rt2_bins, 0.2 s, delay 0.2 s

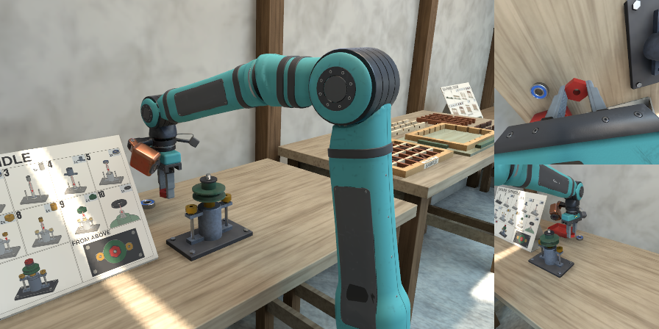R 662 156 78, -1 0 -100, -100 -3 1, 35. Base. Camera -325 541 489, 80 -52 -31, -55 -84 0

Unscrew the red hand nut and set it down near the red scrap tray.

0 129 129 116 128 128 124 255 128 128 128
